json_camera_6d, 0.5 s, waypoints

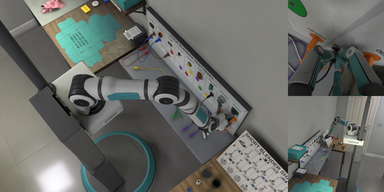R 472 136 1632, 62 -4 78, 36 90 -24, 5, tips 0 -8 141, 6 -1 140, 5 8 142, -3 13 143, -11 -9 143. Base. Camera 1692, -7 -45 -89
{"arm": {"position": [0.472, 0.136, 1.632], "rotation": [0.693, -0.432, -0.577, 0.360, 0.901, -0.242], "gripper": 0.005, "thumb": [0.000, -0.008, 0.141], "index": [0.006, -0.001, 0.140], "middle": [0.005, 0.008, 0.142], "ring": [-0.003, 0.013, 0.143], "little": [-0.011, -0.009, 0.143]}, "base": [0.000, 0.000, 0.000]}

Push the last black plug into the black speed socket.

{"arm": {"position": [0.478, 0.131, 1.633], "rotation": [0.697, -0.436, -0.569, 0.361, 0.899, -0.247], "gripper": 0.033, "thumb": [0.000, 0.017, 0.118], "index": [-0.027, 0.008, 0.104], "middle": [-0.016, -0.023, 0.102], "ring": [0.016, -0.023, 0.102], "little": [0.027, 0.011, 0.101]}, "base": [0.000, 0.000, 0.000]}
